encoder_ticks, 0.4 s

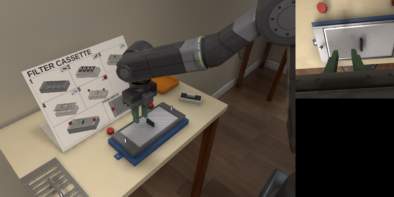R joints -21 36 76 0 68 24, 578 134 967, 0 1 -100, -4 -100 -1, 29. Torso joints 414. Base. Camera 155 560 1496, 54 -59 -60, -74 -67 0
1804,2458,2908,2052,2821,2319,29,414,0,0,2048

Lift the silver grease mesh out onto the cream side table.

1857,2446,2942,2048,2802,2267,29,414,0,0,2048
